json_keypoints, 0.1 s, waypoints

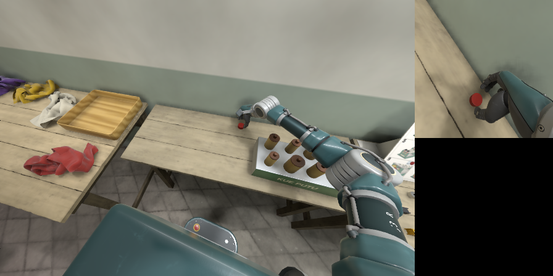R 659 28 48, 0 1 -100, 83 56 0, 47, tips 14 16 124, 24 78 125, 7 78 126, -10 40 66, -21 39 59. Base. Camera 122 24 619, 53 21 -82, 36 -93 0
{"arm": {"points": [659.5, 27.4, 168.5, 631.2, 9.5, 48.4, 686.8, 47.0, 48.5], "thumb": [14.5, 15.5, 124.1], "index": [23.8, 77.7, 125.4], "middle": [6.6, 77.5, 125.6], "ring": [-9.8, 39.9, 65.6], "little": [-21.0, 39.1, 59.3]}, "base": [0.0, 0.0, 0.000]}

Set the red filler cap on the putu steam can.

{"arm": {"points": [660.4, 28.4, 161.1, 632.9, 10.7, 40.9, 688.5, 48.0, 41.4], "index": [23.8, 77.8, 125.4], "ring": [-9.9, 40.6, 65.3], "little": [-21.4, 39.6, 58.8]}, "base": [0.0, -0.6, 0.000]}
